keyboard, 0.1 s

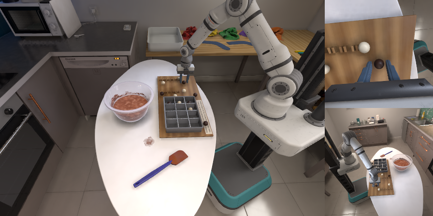R 158 653 970, 0 100 -1, 100 0 4, 35. Base. Camera 688, 0 69 73, 100 -1 0

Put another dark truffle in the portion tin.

> f1
